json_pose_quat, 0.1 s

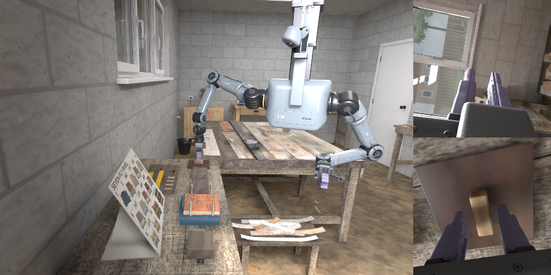R 23 -597 47, 0 0 -100, -93 -38 0, 42. L 327 172 139, 100 0 -1, -1 -1 -100, 20. Base. Camera 1501 65 597, -90 -37 -24, -39 92 3
{"right": {"position": [0.023, -0.597, 0.047], "rotation": [0.002, 0.829, -0.559, -0.001], "gripper": 0.042}, "left": {"position": [0.327, 0.172, 0.139], "rotation": [0.494, -0.503, 0.502, -0.500], "gripper": 0.020}, "base": [0.000, 0.000, 0.000]}

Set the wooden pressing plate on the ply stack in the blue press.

{"right": {"position": [0.023, -0.597, 0.034], "rotation": [0.003, 0.829, -0.559, 0.000]}}
